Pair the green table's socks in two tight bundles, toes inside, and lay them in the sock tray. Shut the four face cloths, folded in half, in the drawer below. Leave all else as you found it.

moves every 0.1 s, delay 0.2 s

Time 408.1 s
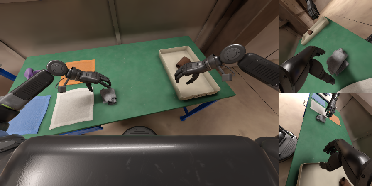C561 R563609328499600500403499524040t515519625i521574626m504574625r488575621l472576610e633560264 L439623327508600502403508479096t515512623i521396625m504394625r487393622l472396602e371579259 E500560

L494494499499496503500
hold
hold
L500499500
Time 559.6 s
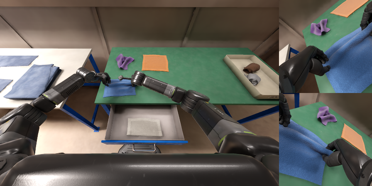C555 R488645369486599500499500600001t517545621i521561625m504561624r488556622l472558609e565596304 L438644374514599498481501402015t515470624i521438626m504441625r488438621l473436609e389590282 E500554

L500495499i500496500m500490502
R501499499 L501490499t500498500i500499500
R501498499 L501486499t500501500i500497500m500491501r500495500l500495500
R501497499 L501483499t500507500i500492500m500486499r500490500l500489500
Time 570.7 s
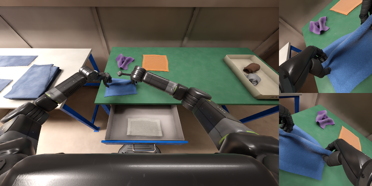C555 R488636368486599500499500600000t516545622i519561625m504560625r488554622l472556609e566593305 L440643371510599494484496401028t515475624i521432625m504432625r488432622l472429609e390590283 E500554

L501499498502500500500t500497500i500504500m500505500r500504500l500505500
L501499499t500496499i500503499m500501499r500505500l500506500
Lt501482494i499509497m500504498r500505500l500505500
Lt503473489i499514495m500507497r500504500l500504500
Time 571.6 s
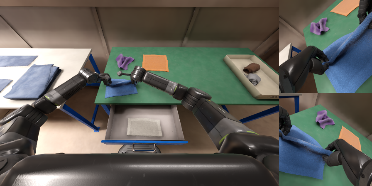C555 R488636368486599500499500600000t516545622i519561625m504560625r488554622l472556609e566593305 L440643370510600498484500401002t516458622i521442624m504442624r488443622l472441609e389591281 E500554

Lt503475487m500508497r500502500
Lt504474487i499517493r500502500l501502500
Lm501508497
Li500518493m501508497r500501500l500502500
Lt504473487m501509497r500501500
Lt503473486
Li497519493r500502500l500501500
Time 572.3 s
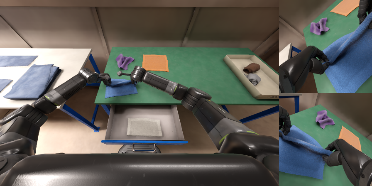C555 R488636368486599500499500600000t516545622i519561625m504560625r488554622l472556609e566593305 L440643370510600498484500401000t516458622i521442625m504443624r488446622l473445610e389591281 E500554

Lt503472485i497519492m500510495l500502500
hold
Li498520492r500501500
Li496519492
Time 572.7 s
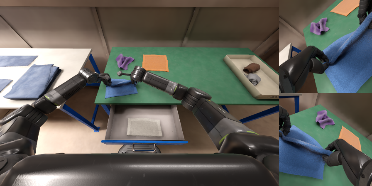C555 R488636368486599500499500600000t516545622i519561625m504560625r488554622l472556609e566593305 L440643370510599498484500401000t516458622i522443625m504444625r488448622l472446610e389591281 E500554

hold
L500499498t503479490i499514494m501506497r500498500l500498500
L500499496501500500500t502496498i502504498m501499499r500492500l499492500
L500499495t501510502i502496500m501494501r500489500l500488500
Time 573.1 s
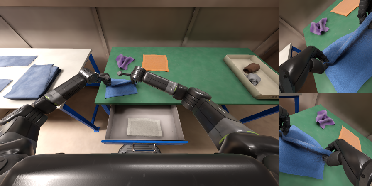C555 R488636368486599500499500600000t516545622i519561625m504560625r488554622l472556609e566593305 L440643370510599498484500401000t514457622i519443626m503444625r488449622l472447610e389591281 E500554

L501499495502500499500t500508502i500499500m501499500r500495500l500495500
L501499495t500513502i500494500m501494500r500493500l501494500
L501499495502500500500t500513501i500490500m500490500r500491500l501492500
L500498496502500500500t500512500i500488500m500488500r500491500l500488500
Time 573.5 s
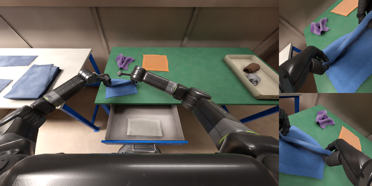C555 R488636368486599500499500600000t516545622i519561625m504560625r488554622l472556609e566593305 L440643369510599499484501401009t515464624i521440625m504440625r488440622l472438610e388591280 E500554

L500498496r500492500l500491500
L500499496501500500500
L501500495501500500500
L501500495502500500500
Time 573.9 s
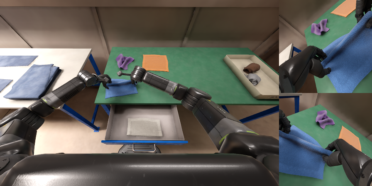C555 R488636368486599500499500600000t516545622i519561625m504560625r488554622l472556609e566593305 L440643368511599502484503401034t515477624i521428626m504428625r488430622l472427610e387591278 E500554

L501499495
hold
hold
hold
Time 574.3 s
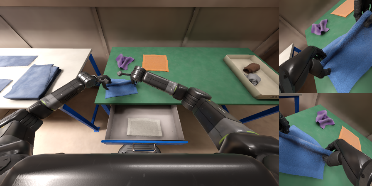C555 R489636368486599500499500600000t516545622i519561625m504560625r488554622l472556609e566593305 L440643367511599503484505401036t515479624i521427626m504427625r487428622l472425610e386591276 E500554

hold
L501500499
L501501499
L501502499
L501502499
L502503499
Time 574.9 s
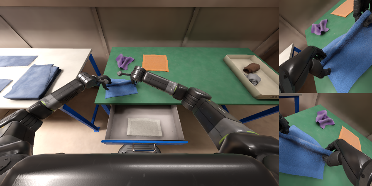C555 R489636368486599500499500600000t516545622i519561625m504560625r488554622l472556609e566593305 L440644366511599503484505401036t515479624i521427626m504427625r487428622l472425610e386591276 E500554

L502503499
hold
hold
hold
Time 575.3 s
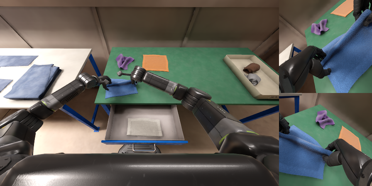C555 R489636369486599500499500600000t516545622i519561625m504560625r488554622l472556609e566593305 L440644367511599503484505401036t514479624i521427626m504428625r487428622l472425610e386592276 E500554

L501502499t501498500i500502500r500503500l500504500
L501502500t501492499i500505499m500502500r500505500l500506500
L501502501t502483497i500509498m500504499r500505500
L501502501t503474493i499513497m500507499
L501501501t503473490i499514496m500508498r500503500l500503500
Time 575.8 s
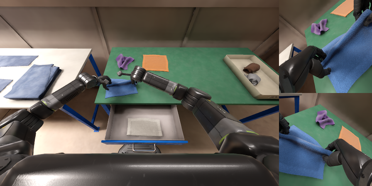C555 R488636369486599500499500600000t516545622i519561625m504560625r488554622l472556609e566593305 L440645367511599503484505401030t515475624i521431625m504429625r488431622l472430610e386592277 E500554

L501501501t501483493i499511497m500508498r500504500l500504500
L501501501t501490496r500505500l500505500
L501501501t501492497i500509498m500503500
L501501501t501491497i500510498m500503500r500503500l500503500
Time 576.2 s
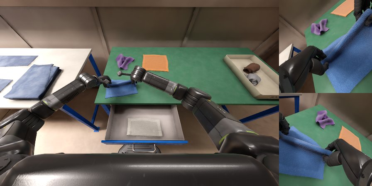C555 R488636368486599500499500600000t516545622i519561625m504560625r488554622l472556609e566593305 L440645368511599504484505401004t517457619i520438623m504437623r488436622l472434610e387592277 E500554

L501501501m500503500r500503500l500503500
L501502501t501487495i500512497m500504500
L501502501r500502500l501502500
L501502502t502482492i500515495m500505499r500502500l501502500
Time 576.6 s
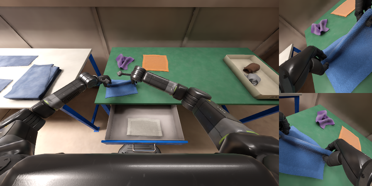C555 R488636369486599500499500600000t516545622i519561625m504560625r488554622l472556609e566593305 L440645369511599504484505401003t517457620i520439624m504440623r488440622l472438610e387592278 E500554

Lm500505499r500502500l500502500
L501502502t502479490i499517494m500506499r500502500l500502500
Lt502478489i498518493m500506498l500502500
L500502502t502477489r500501500
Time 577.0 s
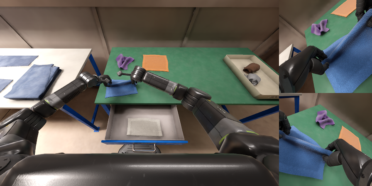C555 R488636369486599500499500600000t516545622i519561625m504560625r488554622l472556609e565593305 L441645370511599504484506401001t517457621i522440625m504442623r488443621l472441610e388592278 E500554

L500502501i498519493m500506498r500501500l500502500
L500502501r500501500
L501502500t502476488i500520492m501507497r500502500
Ll500501500
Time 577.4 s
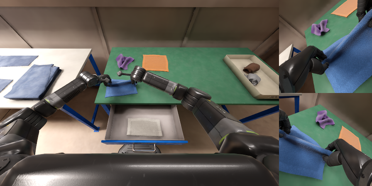C555 R488636369486599500499500600000t516545622i519561625m504560625r488554622l472556609e565593305 L440645371511599504484506401000t517457621i520440625m504443624r488445621l472443610e388592279 E500554

Li500520492m501507497
L501502499
hold
Lt502475487i497520492l500501500
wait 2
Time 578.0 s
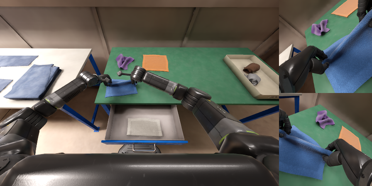C555 R488636369486599500499500600000t516545622i519561625m504560625r488554622l472556609e565593305 L440645371511599504484506401000t518456621i522440626m505443624r488446621l472444610e388592279 E500554

Li500521492m500508497r500501500
L501499499500500500500
L500499498t502482492i501517494m500505498r500499500l500498500
Lt500496499i502508497m500501500r500495500l500495500
L499499497499499501500t499513503i502496500m500492501r500489500l501492500
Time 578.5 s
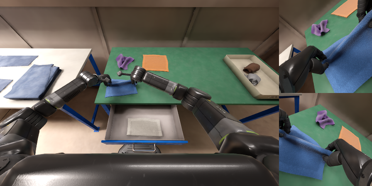C555 R488636369486599500499500600000t516545622i519561625m504560625r488554622l472556609e565593305 L441645371511599504484506401000t516457621i519440626m504443624r488447621l472445610e388592279 E500554

L500498496t498520503i501491500m500487501r500485500l500490500
L500498496t498521502i500489500m500486501l501493500
L501498496t499516500i500493499m501490500l500492500
L500499496t499511500i500499500m501494500l500494499
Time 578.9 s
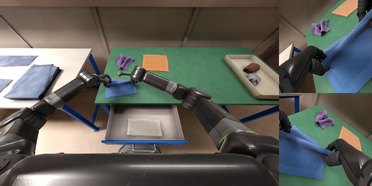C555 R488636368486599500499500600000t516545622i519561625m504560625r488554622l472556609e566593305 L440644370511599503485505401021t515470624i521434626m504434625r488434621l473435610e388592279 E500554

L500499495i500501500m500498500
L500499495t500495500r500503500l500501500
L501499495t500485498i500503499m500503499
Lt501478496i499507498m500506499
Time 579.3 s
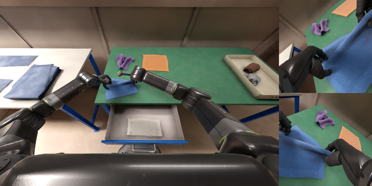C555 R488636368486599500499500600000t516545622i519561625m504560625r488554622l472556609e566593305 L440644369511599503485505401038t515482624i521430625m504426625r488431621l473429609e387592278 E500554

L501499498t501478494i499509498m500506499
Lt501488497i500506499r500501500l500502500
Lt500499500i500502500m500502500r500503500l500503500
Lt499505502i500499500l500504500
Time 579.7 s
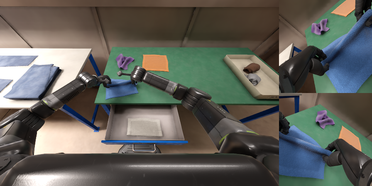C555 R489636368486599500499500600000t516545622i519561625m504560625r488554622l472556609e566593305 L440644368511599503485505401008t516458620i520438624m504432624r488433621l473431609e387592277 E500554

Lt499506503i500499501r500503500
Lt499506503i500498501m500500501l500502500
Lt500505502
L501500499m500501501r500502500l500502500
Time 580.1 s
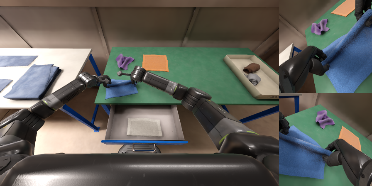C555 R489636368486599500499500600000t516545622i519561625m504560625r488554622l472556609e566593305 L440644368511599503485505401013t516463622i521437625m504433624r488437621l473435609e387592277 E500554

L501501499t500502500
L501502499
Lr500501500l500501500
L501502499t500502501
hold
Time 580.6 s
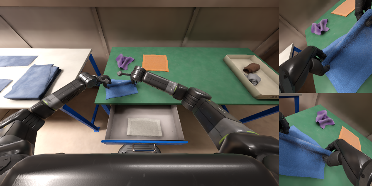C555 R488636368486599500499500600000t516545622i519561625m504560625r488554622l472556609e566593305 L440645368511599503485505401016t516467623i521436625m504434625r488439621l473437609e387592277 E500554

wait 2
L501502498
Lt500503500i500499500m500499500r500498500l500498500
L501502497t500504500r500496500l500496500
L501502496t500505500r500495500l500495500
L501502495t500503501i500501501m500502501r500498500l500498500
L501503495t500498500i500501500m500501500r500503500l500503500
L500503495t501490498i500505499m500502499
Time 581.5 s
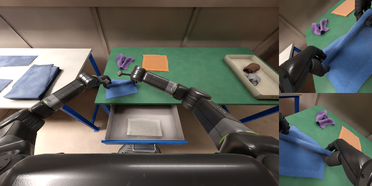C555 R488636368486599500499500600000t516545622i519561625m504560625r488554622l472556609e566593305 L440645368511599504485505401019t515469623i521435625m504434625r488435621l472433609e387592277 E500554

Lt502481494i500510497m500505498r500503500l500503500
L501502496t502476490i500513495m500506498
L501501496t502479490i500512495m500506498r500502500l500501500
L501501496t502479490i499513495m500505499l500502500
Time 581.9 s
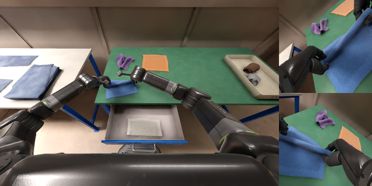C555 R488636369486599500499500600000t516545622i519561625m504560625r488554622l472556609e566593305 L440645367511599504485505401004t516458621i521440624m504438623r488439621l472437609e386592276 E500554

L501502496t502479489i499514495m500505499
L501502496t502478489i499515495m500506499r500501500
L501502496i499516495r500502500l500501500
L501502496t503478488m500506498l500501500
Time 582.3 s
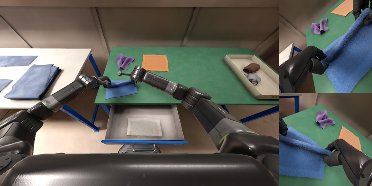C555 R488636368486599500499500600000t516545622i519561625m504560625r488554622l472556609e566593305 L440645366511599504485505401002t516456621i521439624m504440623r488441621l472439609e386592276 E500554

L501503495t503477488i500518494m500507498r500502500l500502500
hold
Lt503476488
Lm501507498r500501500l500501500
